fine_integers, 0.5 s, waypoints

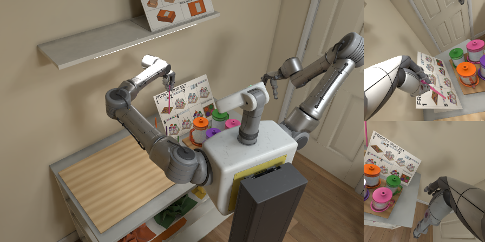R 489 -465 386, 0 0 -100, 100 0 0, 104, tips 9 -10 133, 25 112 135, 7 113 135, -11 113 131. L 750 3 375, 2 -3 -100, -47 88 -3, 0, tips 17 -42 134, 26 -57 136, 7 -54 135, -11 -45 66. Base. Camera -547 536 1320, 69 -33 -64, -42 -91 1
48906,-46520,38613,-22191,-22193,8,10370,877,-988,13310,2489,11224,13492,653,11268,13534,-1138,11308,13134,74964,279,37491,-7501,30373,-453,0,1714,-4216,13429,2604,-5742,13575,677,-5373,13471,-1064,-4455,6638,0,0,0

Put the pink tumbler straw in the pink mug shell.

48920,-46520,38609,-22194,-22196,8,10370,878,-985,13311,2491,11221,13493,655,11266,13535,-1140,11305,13136,64327,-16282,38675,-4996,30936,-500,1,1700,-4537,13342,2531,-5480,13488,671,-5267,13423,-1062,-4406,6696,1,2,-2
